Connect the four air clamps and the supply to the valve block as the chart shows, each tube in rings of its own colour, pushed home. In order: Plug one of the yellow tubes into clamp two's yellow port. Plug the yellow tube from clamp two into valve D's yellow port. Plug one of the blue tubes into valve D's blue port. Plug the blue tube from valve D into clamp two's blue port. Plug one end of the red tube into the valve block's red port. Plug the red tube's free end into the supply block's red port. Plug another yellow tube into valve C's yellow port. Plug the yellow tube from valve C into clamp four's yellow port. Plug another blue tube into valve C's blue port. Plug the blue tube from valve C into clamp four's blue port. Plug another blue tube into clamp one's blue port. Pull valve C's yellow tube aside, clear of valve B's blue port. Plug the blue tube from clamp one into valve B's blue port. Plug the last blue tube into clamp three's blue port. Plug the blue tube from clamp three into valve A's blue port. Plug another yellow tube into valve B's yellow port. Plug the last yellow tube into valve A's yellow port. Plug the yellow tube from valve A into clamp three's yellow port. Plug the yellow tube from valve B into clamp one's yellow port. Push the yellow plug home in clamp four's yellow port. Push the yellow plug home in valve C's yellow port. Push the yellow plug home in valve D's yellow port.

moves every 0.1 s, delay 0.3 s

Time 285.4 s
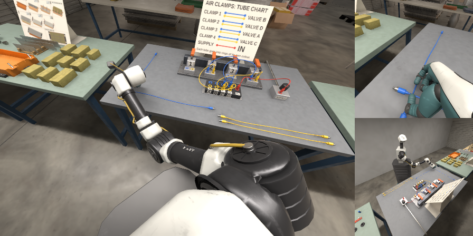C555 R433617385450586505509500600013t518527606i517567608m507544574r490540566l479539559e490609293

R499510499i500495500
R500504499i500495500
Rt500501500i500495500
Rt500502500i501495500
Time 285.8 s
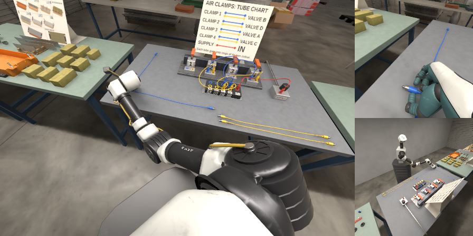C555 R428624385450586504509500600008t518531607i518563608m507544574r490540566l479539559e489608292

R500502498t500499500i500499500
Rt500507496i501492496m500500499r500500499l500500499
Rt501515492i503486491m500500497r500500497l501500497
Rt502520489i504482488
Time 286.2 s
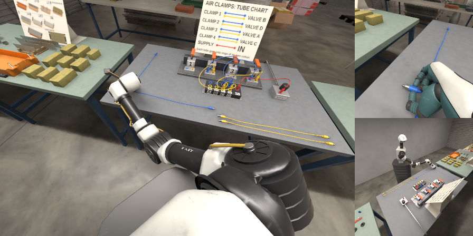C555 R427625386449586505510500600004t518533607i518558608m507544574r490540566l479539559e489608292

Rm500500497r500500497
Rm500500497r500500497l501500498
Ri504482489m500500497l501500498
Rm500500497r500500497l500500498
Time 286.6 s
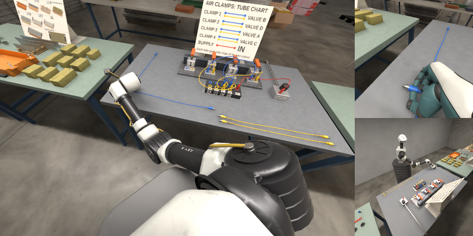C555 R427625386449586505510500600001t518534605i519557607m507544571r490540564l479539557e489608292

Rm500500497r500500497l500500498
R501497498
R501488499500500499500m500500497r500501497l500501498
R503475499501500499500
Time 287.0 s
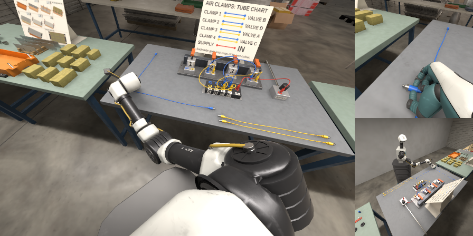C555 R427625386449586505510500600001t518535606i519557607m507544568r490540561l479539555e489608292

R506463499503500498500t501515492i503485491m500500497l500501498
R512456498505501496500t501510495i502489494r499501498
R519449498507501494500t501508496i502491495m500501498l500501499
R525445497508502494500t501509495i502490494r499501499
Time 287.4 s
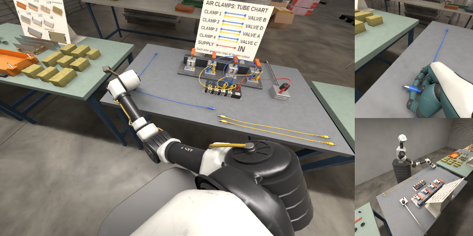C555 R428621385450587505510499600001t518535606i518557608m507544564r491541557l479540552e489607292

R531442496509503493500t501512494i502488493m500501500r500502500l500501500
R533443494509504493500t502514492i503487492
R534442494510504493500t502516491i501485490
R534443493509503494500t504518489i499484489
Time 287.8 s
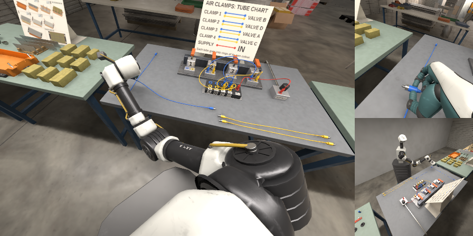C555 R436601386456589515511489599002t518534606i519557608m507545562r490542556l478541551e486605294

R534443493509503495500t504519488i503483488
R534443492509503495500
R534443491509503495500t503517490i503484490
R535443490509503495500t503514492i503487492
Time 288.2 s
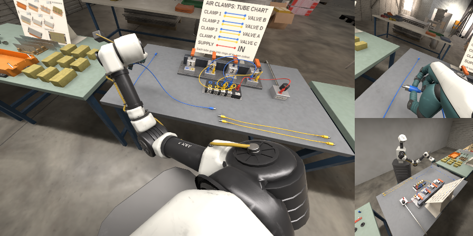C555 R451578384466589529515475596001t517534606i519556608m507545562r490543556l478542551e484601297

R535444489509503495500t502512493i502488493
R536445488509503495500t501508496i501492496r500500499
R536447487509504495500
R534450487509504495500
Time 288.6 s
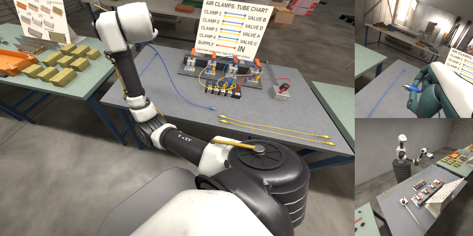C555 R466555381473587542517462591001t518535606i519556608m507545562r490543556l478542551e483593304

R530456488508503496500
R525463489507502497500
R521470491506502498500
R518474492505502498500
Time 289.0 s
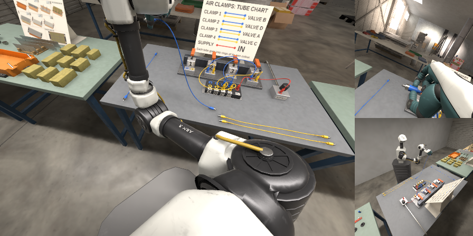C555 R481533377481582554519449584002t518534606i518557608m507545562r490543555l478542551e482582311

R517474492505503498500
R520471490506503498500
R524466487507503498500
R528461485508504498500
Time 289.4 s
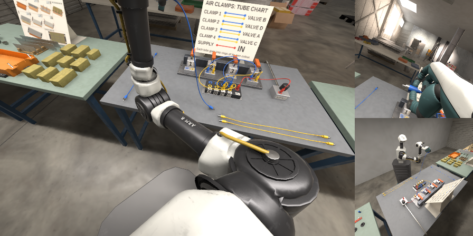C555 R491520374486578561519441579002t518534606i518557608m507545562r490543555l478542551e483574317

R529458485509504498500
R524457487509502497500
R514460491507500495500
R500468497504498494500
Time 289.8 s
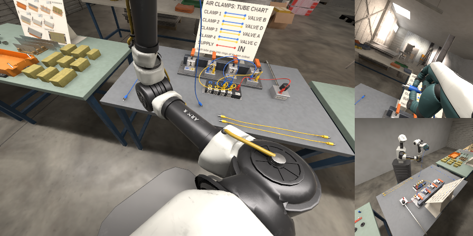C555 R501507370491572569521434572002t518534606i518557608m507545562r490543555l478542551e485564321

R486480504502496495500
R482491506500496496500
R489497503
hold
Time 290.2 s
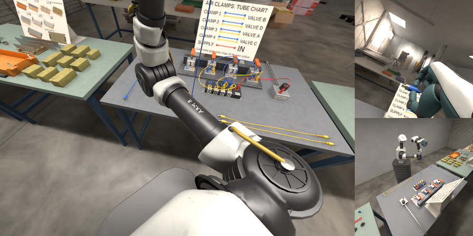C555 R507491367495565576517426565002t518534606i518557608m507545562r490543555l478542551e486552324

hold
hold
hold
R499498498
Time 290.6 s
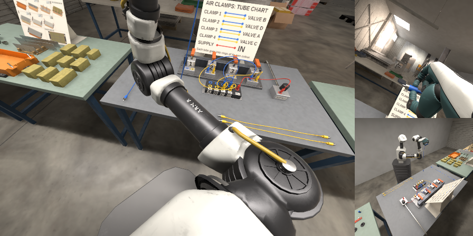C555 R503490370495566575512426566002t518534606i518557608m507545562r490543555l478542551e485551322

R498498498
hold
hold
hold
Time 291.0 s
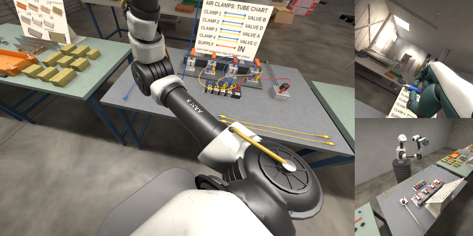C555 R503490369495566575512426566002t518534606i518557608m507545562r490543555l478542551e485551323

R488498502500498498500
R475499508499495497500
R462501513498492495500
R454503515497491494500
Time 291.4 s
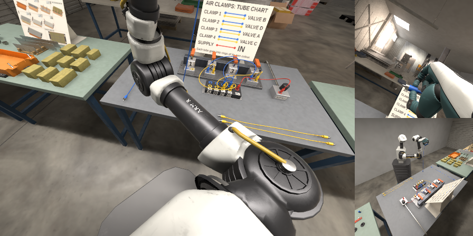C555 R503490369495566575512426566002t518534606i518557608m507545562r490543555l478542551e484551322

R445505517498490494500
R440508518498489494500
R437510516499488495500t502510495i502491495
R436512515499488495500t502512494i503489493
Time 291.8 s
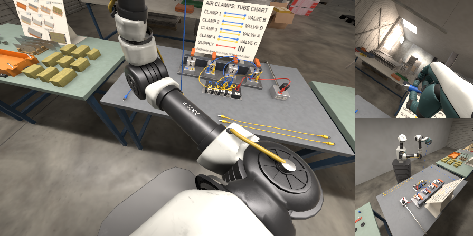C555 R488491375492568573501427568002t518534606i518557608m507545562r490543555l478542551e480552319

R437515512499488495500t502514493i503487492
R438519511499488495500t502516491i501485490
R443526511499489494500t503518490i498484489
R453533512499490493500t504519488i503483488
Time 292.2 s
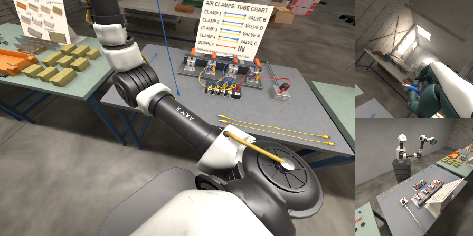C555 R462495382487571569484430569002t518534606i521557608m507545562r490543555l478542551e475553313

R481535513499495492500
R509533513499500491500
R531529511499505491500t502517491i504484490
R542524508499507491500t501513494i503488493m500500499l500500499
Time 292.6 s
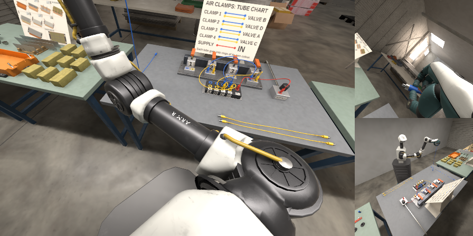C555 R439507388483574565466434567001t518535606i519556608m507545562r490543555l478542551e471557309

R550522505499508491500t501508496i502492495l500501499
R555522503499509491500t501510495i502490494
R559525501498510491500t501512493i502488493m500500501
R559526499498510490500t501514492i503486492l501499501
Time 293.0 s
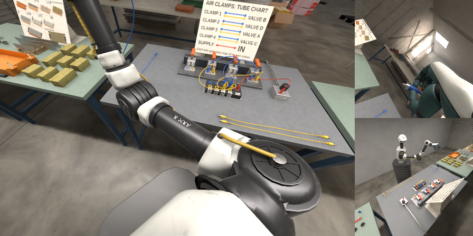C555 R449520393496577564461440570001t519535606i518556608m507545562r490543555l478542551e475566311

R559529498498510489500t501516491i502484490
R557531499497509489500t503518490i500483488r500500501
R556534500497508488500t503519489i503482488
R555535502497508487500
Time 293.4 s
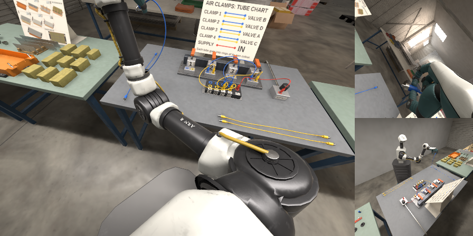C555 R473531394514577562464446576002t518534606i523556608m507545562r490543555l478542550e484577316

R554537503497508486500t502517490i504484489
R553537505497508485500t502515492i503486491r499500499
R553537505497508485500t501511495i502490494m500500499r499501499l500501499
R553538506496508485500t501508496i502492495
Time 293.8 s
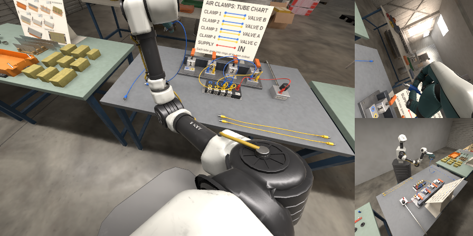C555 R497546395534575556465455582001t519535606i519556608m507545563r490543556l478541551e499591319

R553539506496507484500
R552540507496506484500
R551542506495505484500
R550543506494505484500
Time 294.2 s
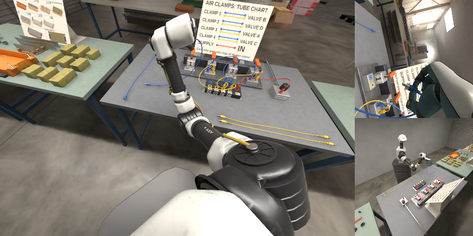C555 R520562398555568548466466588002t519534606i519556608m507545562r489544555l478542550e523603319

R549542506494504485500
R547539506494503486500
R543535504494503487500
R539531503495502489500
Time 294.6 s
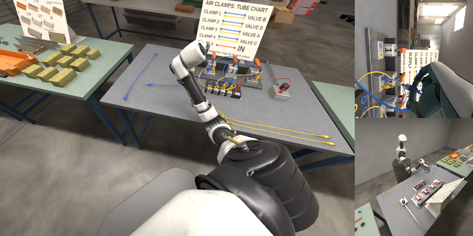C555 R542580401573556538467480592002t519534606i520557608m507545562r489544555l478542550e550608313

R532527501496502491500
R525523500497501494500
R516521500498501496500
R509516499
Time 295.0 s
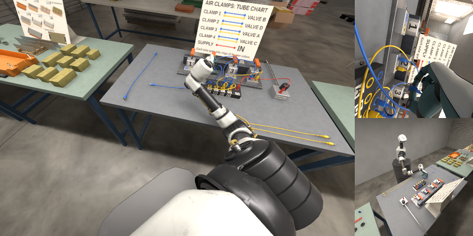C555 R561595403584544531468494595002t519534606i520557608m507545562r489544555l478542550e570605307

R503509498499500499500
hold
hold
R500498499
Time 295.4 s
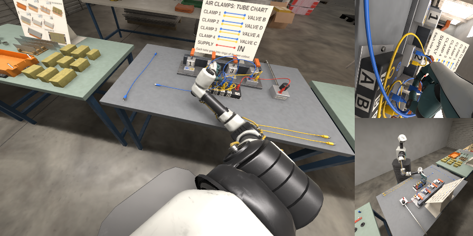C555 R569605404587540528470499595002t519534606i520557608m507545562r489544555l478542550e576604303

R499498499
R498498501501499501500
R496498502501497503500
R496499502501496503500
R496500502501497502500
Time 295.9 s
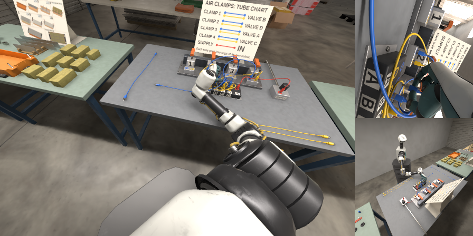C555 R569606404587539528469500595002t519534606i520557608m507545562r489544555l478542550e577604303

R498504501
R499507499
R499505499
R500501499
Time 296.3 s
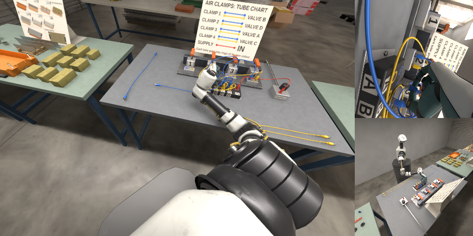C555 R568606405585542533465498594002t519534606i520557608m507545562r489544555l478542550e578603303

R502498499
R503498498
R505498498
R507498498
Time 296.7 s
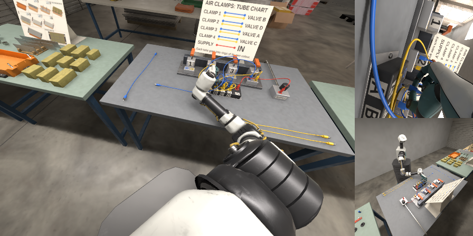C555 R568609405585542533465498594002t519534606i520557608m507545562r489544555l478542550e577605302

R510498498
R512498498
R510498498
R507497498
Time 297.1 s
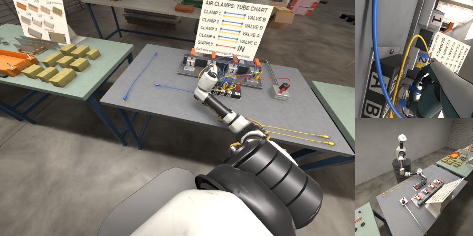C555 R570609405585542533465498594002t519534606i520557608m507545562r489544555l478542550e580603302

R502495498
R499492499t500509496i501490495m500500501r500499500l500499501
R495494499
R492495499
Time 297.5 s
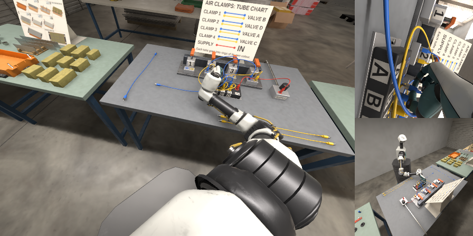C555 R574609405585542533465498594002t519534606i520557608m507545562r489544555l478542550e586597301

R490496499
R491495499
hold
R498497498
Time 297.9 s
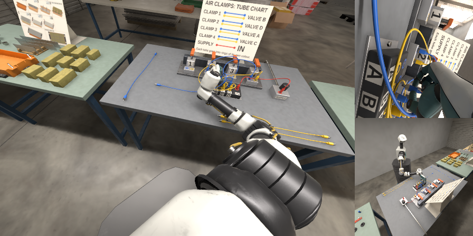C555 R572607405585542533465498594002t518534606i519557608m507545563r490543555l477542551e585598302

hold
hold
R499490500500499500500
R497480502499499501500
R490471506499497502500
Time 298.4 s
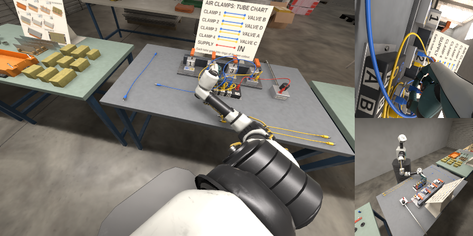C555 R570606405585542533465498594002t518534606i519557608m507545563r490543555l477542551e582600302

R482467512498494502500
R470468520498488502500
R460471526498483502500
R452472529499479501500
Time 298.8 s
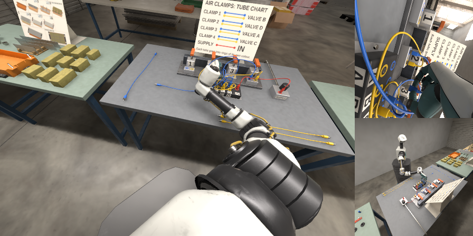C555 R568600406583543534463498593002t518534606i519556608m507545563r490543555l477542551e582598305

R450472528500476500500t501512494i502488493
R448477525500473499500t501514493i502487492
R447485521501471499500t501516492i503485491
R443497516501470501500t502517490i504483489
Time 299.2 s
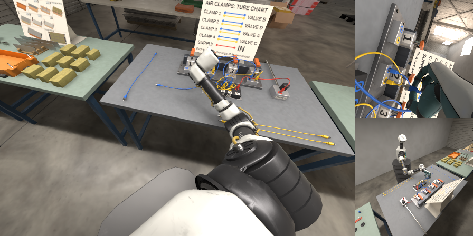C555 R553588417573546550444500583002t518534606i519556608m507545563r490543555l477542551e567601314

R443508513501469502500t502519489i504482488
R451517511502471502500t502520488i504481487
R462523511503472503500
R483526512503477502500
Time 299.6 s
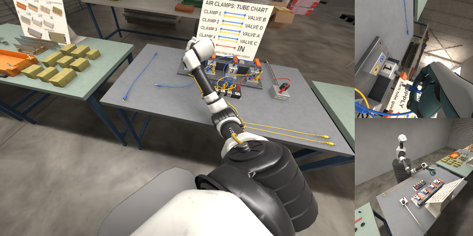C555 R530582427549546575416501555001t518535606i519556608m507545563r490543555l477542551e554600319

R504525514504484501500
R518523513505490501500
R522522510505494500500
R517519506t502518489i504482488
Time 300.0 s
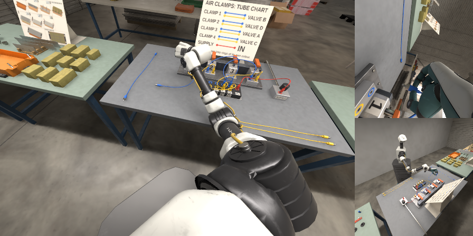C555 R513591433516543589402497519001t518535606i519556608m507545563r490543555l477542551e554600319

R509516502t502513493i503486492m500500499r500501500l501501499
R504508499501500500500t501509496i502490495r500501499
Rr500501500
hold
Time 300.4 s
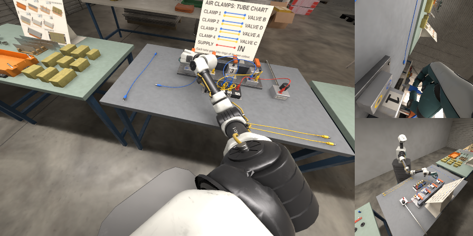C555 R519600439507538592400497509001t518535606i519556608m507545563r490543555l477542551e561599318

Rm500500501l500500501
R500499499
R500501500501500500500
R501503501502500500500
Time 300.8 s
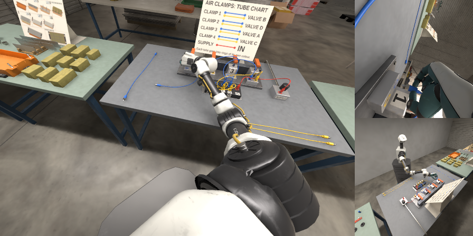C555 R520603439507537592400496509002t518534607i519556608m507545562r490544555l478542550e562599318

R501504500
R500505498
R499506497
R499507497
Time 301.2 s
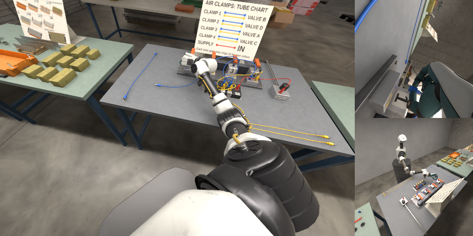C555 R520604440507536593400496509002t518534607i519556608m507545563r490544556l478543551e561599318

R500507497
R500509497t501511494i502489493l501499500
R500511498t502513493i502487492r500499500
R500512499t503514492i503485491
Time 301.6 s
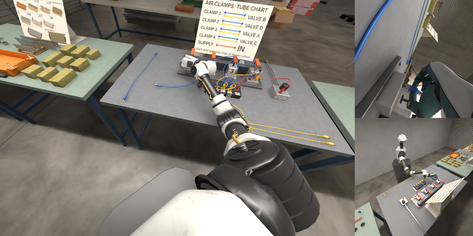C555 R520607440507536593400496509002t517534606i519556608m507545563r490544556l478543551e561600317

Rt504516491i503484489
R501508499t505518490i502482488
Rt505520489i504481487
hold
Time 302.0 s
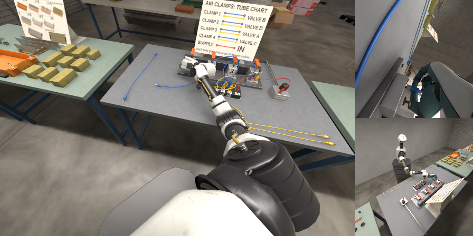C555 R520609440507535593401496509001t515535606i520556608m507545563r490543556l478542551e561601317

Rt506519489
R500506498
R500508498
R500509498
